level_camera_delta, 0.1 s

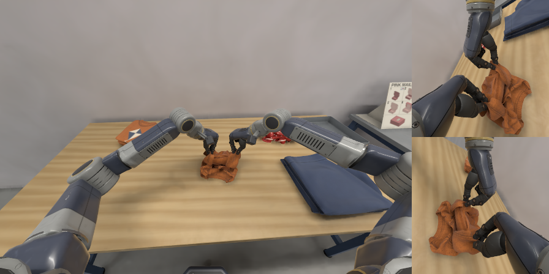R 135 452 438, 0 100 -1, -74 0 67, 0, tips 16 35 125, 24 50 126, 6 50 125, -10 43 56, -22 42 51. L 19 452 438, 0 100 0, -74 0 -67, 0, tips 14 -38 126, 25 -49 125, 6 -50 125, -10 -43 56, -22 -42 51. Base. Head 0 40. Camera 1387, 0 65 76, 100 0 0

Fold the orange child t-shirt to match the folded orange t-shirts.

R500569498500500500501t505544476i492478488m497480487r500500500l500500500 L501568499500500500500t507455474i492521489m498518488r500500500l500500500 B500500500
